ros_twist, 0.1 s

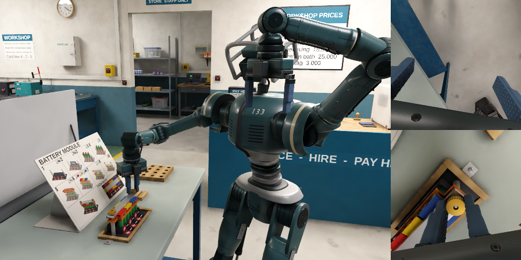R 464 -272 100, 1 0 -100, -100 -7 -1, 24. L 330 255 494, 0 0 -100, 0 100 0, 110. Base. Camera 953 729 610, -61 -76 -23, -78 63 1

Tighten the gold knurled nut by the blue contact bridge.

right_twist: {linear: {x: 0.000, y: 0.000, z: 0.000}, angular: {x: 0.00, y: 0.00, z: -1.40}}
right_gripper: {position: 0.000}
left_twist: {linear: {x: 0.000, y: 0.000, z: 0.000}, angular: {x: 0.00, y: 0.00, z: 0.00}}
left_gripper: {position: 0.110}
cmd_vel: {linear: {x: 0.000, y: 0.000}, angular: {z: 0.00}}
